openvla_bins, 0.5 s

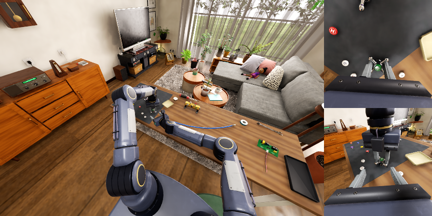R -51 60 883, -47 -29 83, 86 -36 36, 72. L -81 25 968, -1 70 72, 98 -12 14, 31. Camera 736, 2 -69 -72

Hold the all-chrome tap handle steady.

128 128 128 128 128 128 167 128 128 128 129 127 128 0
